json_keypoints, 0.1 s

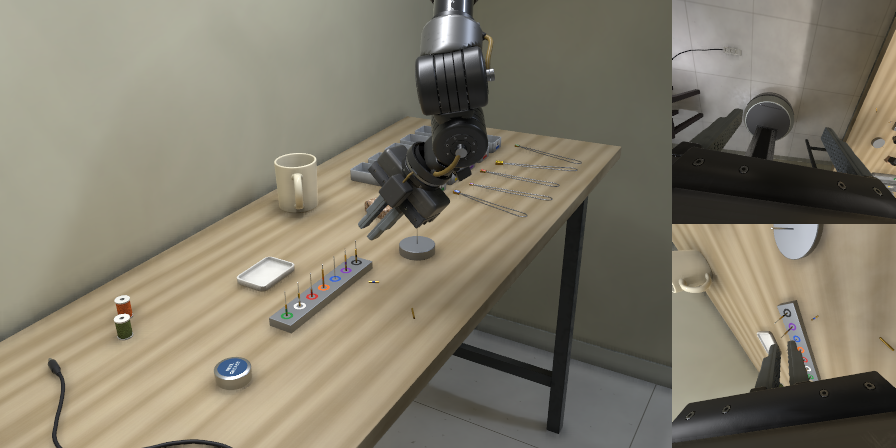R 451 -600 97, 13 -62 -78, 7 79 -61, 12. L 510 -53 366, 0 0 -100, 0 -100 0, 110. Camera 1218 -20 562, -69 -58 -43, -63 78 -5
{"right": {"points": [434.5, -526.5, 190.3, 449.5, -612.9, 106.9, 451.7, -587.7, 87.3]}, "left": {"points": [509.9, -53.0, 486.2, 509.7, -117.9, 366.1, 509.8, 12.1, 366.3]}}

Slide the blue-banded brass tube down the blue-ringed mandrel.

{"right": {"points": [433.4, -538.4, 197.9, 444.5, -612.5, 102.8, 458.0, -586.7, 89.6]}, "left": {"points": [509.8, -53.2, 486.3, 509.7, -118.0, 366.2, 509.7, 12.0, 366.4]}}
